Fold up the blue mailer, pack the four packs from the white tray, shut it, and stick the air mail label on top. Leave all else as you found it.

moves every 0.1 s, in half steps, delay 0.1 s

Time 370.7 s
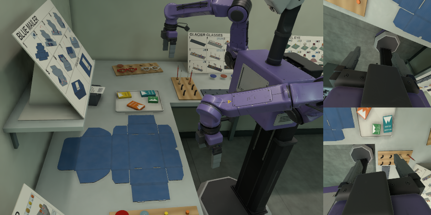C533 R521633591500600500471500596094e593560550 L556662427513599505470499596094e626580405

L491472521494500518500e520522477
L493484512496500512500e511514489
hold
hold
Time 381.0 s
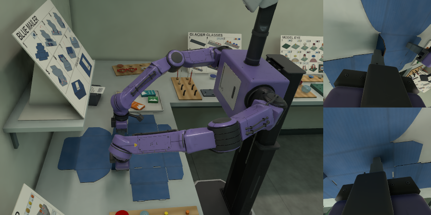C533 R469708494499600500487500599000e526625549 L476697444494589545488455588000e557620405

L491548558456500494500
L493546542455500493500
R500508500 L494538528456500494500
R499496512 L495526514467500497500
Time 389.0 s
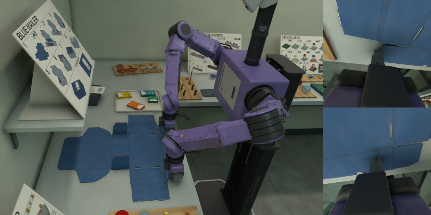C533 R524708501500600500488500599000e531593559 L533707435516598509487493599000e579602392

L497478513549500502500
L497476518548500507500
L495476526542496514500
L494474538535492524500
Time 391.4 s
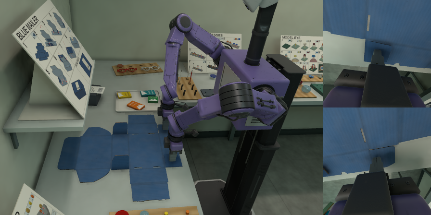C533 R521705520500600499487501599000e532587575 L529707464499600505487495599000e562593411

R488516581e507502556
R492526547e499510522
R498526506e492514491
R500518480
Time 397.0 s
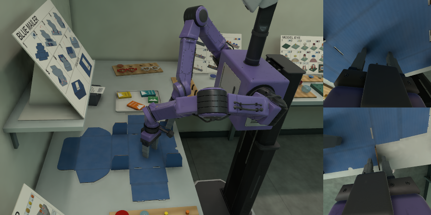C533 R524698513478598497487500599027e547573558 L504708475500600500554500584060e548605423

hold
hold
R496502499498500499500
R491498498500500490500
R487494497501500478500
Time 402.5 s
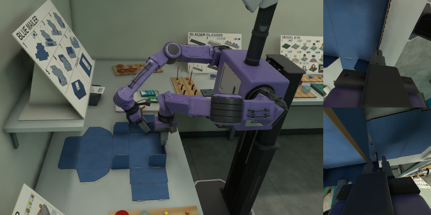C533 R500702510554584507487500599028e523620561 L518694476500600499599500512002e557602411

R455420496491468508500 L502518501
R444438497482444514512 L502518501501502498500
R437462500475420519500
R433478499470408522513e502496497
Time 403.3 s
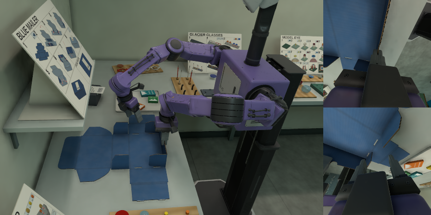C533 R482686510527595515423512563067e524614560 L519694476499600499599501512002e557602411

R435514490468404526500e492510547
R439528491469410524512
R453564492477434520500
R472594496486460512500
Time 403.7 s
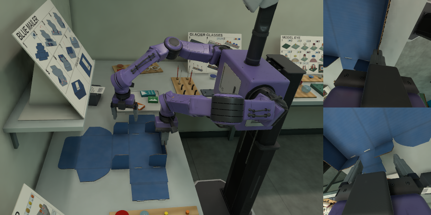C533 R471687508506600506400506508092e522616566 L519694476499600499599501512002e557602411

R498582499
R519546502
R525506504499498502500e498494529
R526488502
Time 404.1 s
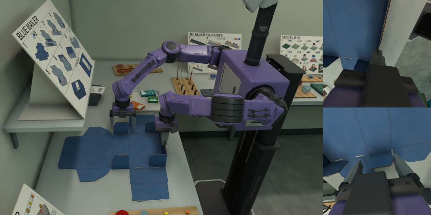C533 R470699508500600501401500490092e521621569 L519694476499600499599501512002e557602411

R527476501
R533470503
R539466502
R545466504499500494492
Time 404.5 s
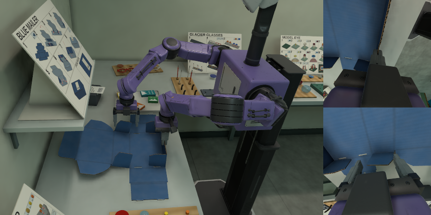C533 R474695508498600500401498489093e521617574 L519694476500600500599500510002e557602411

R548470504500500490500
R552474505501500486485
R556482505502500481500
R562492508503502480500e502492517
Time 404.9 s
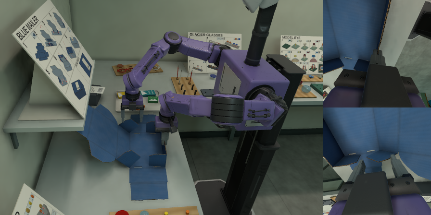C533 R481689509501600500401501489076e522612578 L519694476499600500599501510002e557602411

R562502508
R558512507
R545520504500500507500
R530524503499500517500
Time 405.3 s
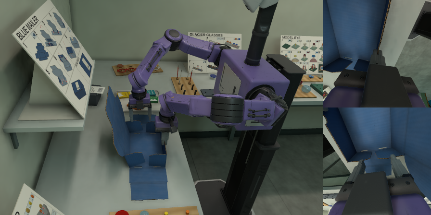C533 R492688510509600501401509490076e523609581 L519694476499600500599501510002e557602411

R517526501498500516500
R507526500
hold
R499520502
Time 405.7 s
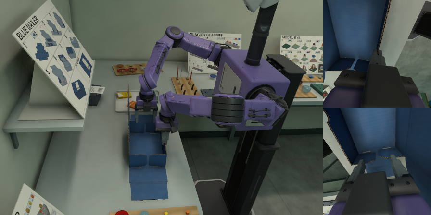C533 R496690511499600500401499490076e524607584 L519694476499600499599501510002e557602411

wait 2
L497512500501500498500
L497508500501500498528
L497506500
R499520502 L496502502
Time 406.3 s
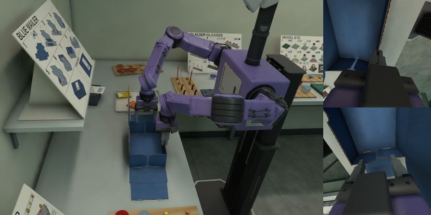C533 R496690511500600500401500490075e524607584 L519694476500600500600501510020e557602411

L497498500500500500500
L497492500
L497458500
L494426498500494500500e525466491
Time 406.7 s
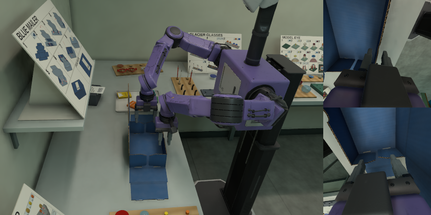C533 R496690511500600500401499490075e524607584 L519694476500600500600501510030e557602411

L482430481502464501500e531464486
L469462461502428501503e527474485
L459490446503402502500e523478487
L455500443503394502500e519480492
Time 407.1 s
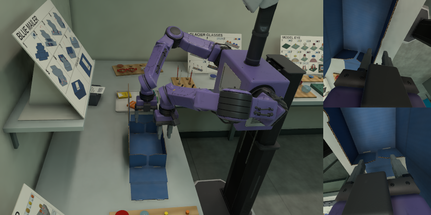C533 R496690511500600500401500490075e524607584 L517683474498600500596501528033e561597409

L454500442505392504500e519480495
L457500442505392504504e517480498
L455500440504392505500e513480503
L457502442503392502503e508480506
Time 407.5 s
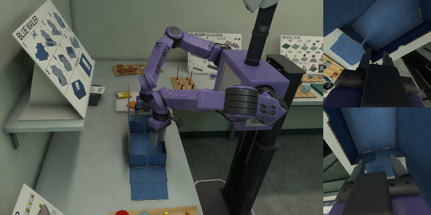C533 R496690511500600500401500490075e524607584 L510683464496600501559501581037e564593408

L460512447501402498500e497488513
L467528454502416494500e486498515
L480562470502446491500e473520515
L492590484500474490500e465536513
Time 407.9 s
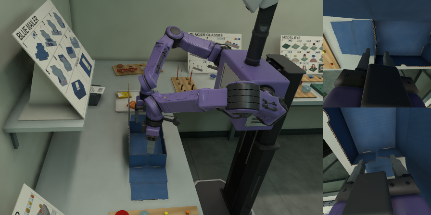C533 R496690511500600500401500490075e524607584 L503685454496600500502500600040e565591410

L499594494e464544510
L498578499
L497552500500500500500
L498532499500500500460
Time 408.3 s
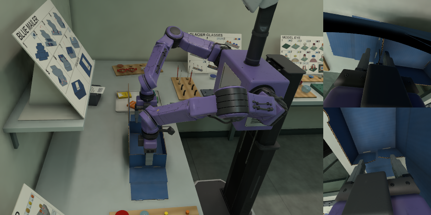C533 R496690511500600500401500490075e524607584 L502699452501600500490500600040e559597412

hold
hold
hold
hold
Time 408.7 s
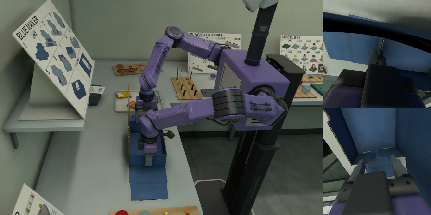C533 R496690511500600500401500490075e524607584 L503703452501600500490500600006e557599412

hold
R499492502 L497510500
R498470509501506498500e506486512 L497514500
R496462542496540495500e516476545 L497516500
R491468584493580492476e526474581
R489488613491610488500e538474602
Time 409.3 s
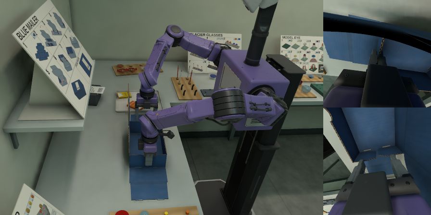C533 R496686513500600500400500496076e525605587 L503703452501600500490500600006e557599412

R486500623490620487469e545480605 L497516498502500501500
R486508623490622487500e550488602 L498516496509500502500
R486514623491620485485e554496600 L498516493516500502500
R487520616493616487500e555506593 L498516493523500503500
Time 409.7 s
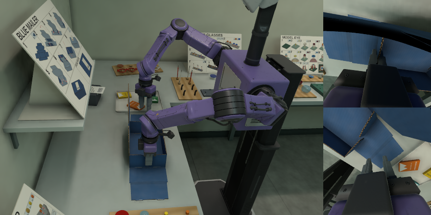C533 R495685533504600491420508560033e533601605 L503703452500600501490499600006e558599412

R488530607493610487489e552512580 L498516493526500502500
R489546580490588490500e539516558 L498516493526500502500
R491564551489564491495e520524536 L499516494524500501500
R494584518489534494500e497536513 L498516496519500502500
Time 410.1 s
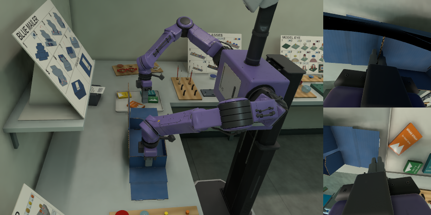C533 R493689552503599483475517595005e542603620 L503703451498599515491485598006e562603404

R498592493488516496500e483544499
R499576472482504497500
R500548457477500497500 L499514502500500500500
R502520451471498498500 L498514503491500498500
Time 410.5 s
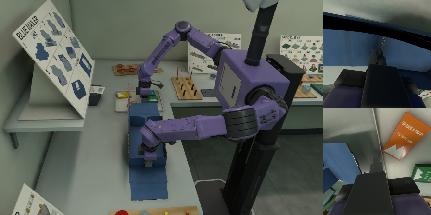C533 R493704553503597475491525596000e540610621 L503703451498598522491478597006e565606401

R501504450468500498500 L498516506484500498500
R501494450467500497500 L497516508474500498500
R501490446468500498500 L498516509468500496500
R502486438474500498500 L499516504472500496500e467482550
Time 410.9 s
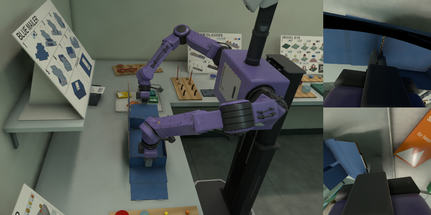C533 R494706545504591458492542590000e540615623 L502703451498599513491487599006e562602405

R503482434478500499500 L500516500482500497500
R504474432486500499500 L500516497
R505464438491500498500 L500516497497500498500
R503456444493500500500e489488484
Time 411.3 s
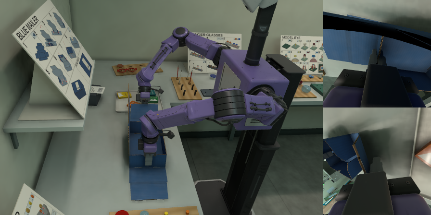C533 R495703535505584446493555583000e539618622 L502703452499600500490499600006e558599412

R501456450493500500514e493490490
R501468456491500498500e493502492
R501478456488500499530e492508491
R502486461488500499500e493506492
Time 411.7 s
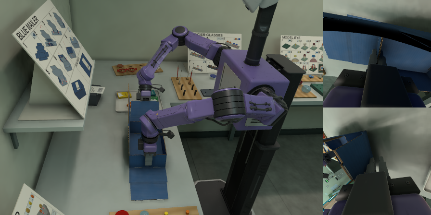C533 R496695526505581442493558581014e537616619 L502703452500600500490500600006e557599412

R501484466491498498526e491502488
R501484466493498500500
R501484463496500499511
R501486453500500500500
